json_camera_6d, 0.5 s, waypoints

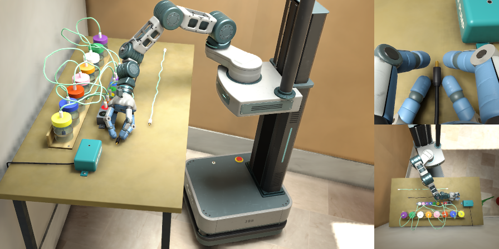R -264 35 1589, -11 96 -26, -70 12 71, 31, tips 0 -25 157, 25 0 158, 0 25 158, -25 0 157. Base. Camera 1049, 6 -79 -61
{"arm": {"position": [-0.264, 0.035, 1.589], "rotation": [-0.710, -0.260, -0.654, -0.696, 0.117, 0.709], "gripper": 0.031, "thumb": [0.000, -0.025, 0.157], "index": [0.025, 0.000, 0.158], "middle": [0.000, 0.025, 0.158], "ring": [-0.025, 0.000, 0.157]}, "base": [0.000, 0.000, 0.000]}

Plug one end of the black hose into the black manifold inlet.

{"arm": {"position": [-0.266, 0.046, 1.595], "rotation": [-0.710, -0.264, -0.653, -0.696, 0.115, 0.709], "gripper": 0.031, "thumb": [0.000, -0.025, 0.157], "index": [0.025, 0.000, 0.158], "middle": [0.000, 0.026, 0.158], "ring": [-0.025, 0.000, 0.158]}, "base": [0.000, 0.000, 0.000]}
